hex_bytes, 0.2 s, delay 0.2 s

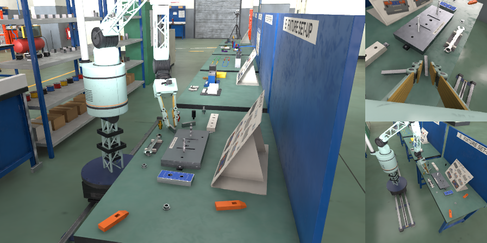R -62 545 1453, 17 78 -61, -96 0 -27, 27. Base. Camera 586, 0 35 94, 100 0 0

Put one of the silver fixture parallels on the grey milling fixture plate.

7FE801807800800800F32800800800
